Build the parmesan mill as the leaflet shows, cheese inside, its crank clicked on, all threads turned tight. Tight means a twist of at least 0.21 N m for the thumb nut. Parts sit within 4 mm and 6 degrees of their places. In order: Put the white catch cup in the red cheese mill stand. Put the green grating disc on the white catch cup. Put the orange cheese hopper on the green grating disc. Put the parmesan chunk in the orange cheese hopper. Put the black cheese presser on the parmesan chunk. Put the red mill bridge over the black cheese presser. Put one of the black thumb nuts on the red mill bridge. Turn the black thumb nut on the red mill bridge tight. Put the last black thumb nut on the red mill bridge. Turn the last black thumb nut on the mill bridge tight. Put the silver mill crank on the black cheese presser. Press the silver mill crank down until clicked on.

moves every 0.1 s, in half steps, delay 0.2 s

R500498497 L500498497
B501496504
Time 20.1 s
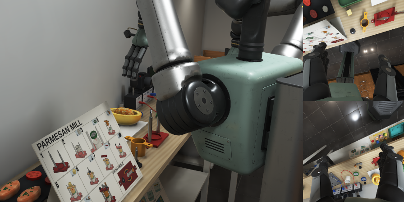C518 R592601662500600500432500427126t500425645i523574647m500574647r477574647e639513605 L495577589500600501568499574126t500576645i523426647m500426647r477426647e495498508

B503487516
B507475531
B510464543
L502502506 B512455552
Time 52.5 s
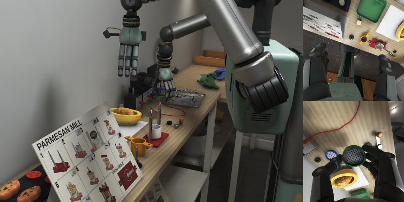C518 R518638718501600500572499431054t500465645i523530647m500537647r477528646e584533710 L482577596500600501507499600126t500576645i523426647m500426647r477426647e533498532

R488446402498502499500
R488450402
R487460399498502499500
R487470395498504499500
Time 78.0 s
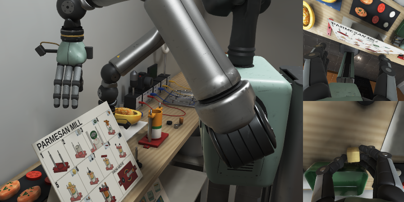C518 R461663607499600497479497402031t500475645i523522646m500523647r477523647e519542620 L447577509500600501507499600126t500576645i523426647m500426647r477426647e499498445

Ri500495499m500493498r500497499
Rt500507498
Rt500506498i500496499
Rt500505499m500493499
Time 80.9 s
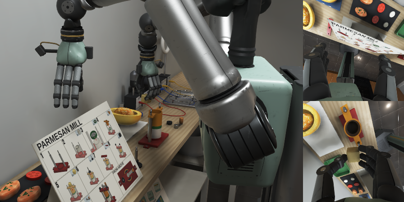C518 R500616647502600498580497440029t500476644i523520646m500522646r477520646e561517615 L447577509500600501507499600126t500576645i523426647m500426647r477426647e499498445

R529544527500474500500
R512544508
R502526496
hold
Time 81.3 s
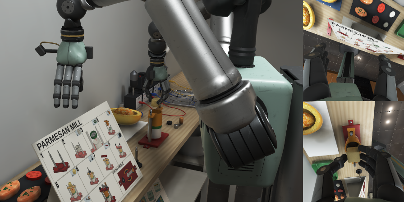C518 R509625656503600498593496463029t500476644i523520646m500522646r477520646e563518615 L447577509500600501507499600126t500576645i523426647m500426647r477426647e498498445

hold
hold
R504508497498500499500
R504518497
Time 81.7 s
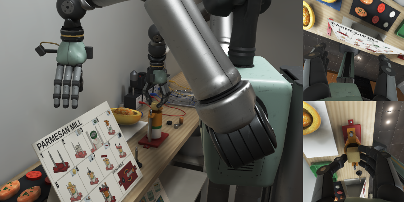C518 R509627655503600499593497463029t500476644i523520646m500522646r477520646e563520616 L447577509500600501507499600126t500576645i523426647m500426647r477426647e499498445

R502520496
R502516496499500502500
R504514495
R504512495
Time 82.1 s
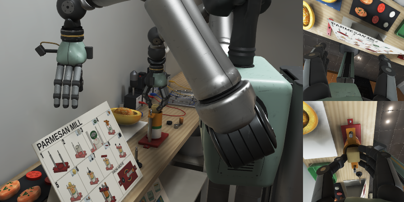C518 R509631655504600497593496463029t500476644i523520646m500522646r477520646e562522618 L447577509500600501507499600126t500576645i523426647m500426647r477426647e499498445

R502508496
hold
hold
Rt500503499i500499500m500497499
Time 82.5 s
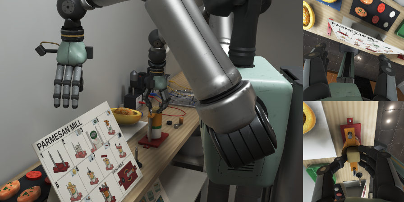C518 R509634655503600497593496463028t500476644i523520646m500522646r477520646e562523619 L447577509500600501507499600126t500576645i523426647m500426647r477426647e499498445

Rt500501500m500499500
Rt500499500i500501500m500501500
Rr500501500
Rt500498500m500501500r500502500
Ri500502500m500501500r500502500
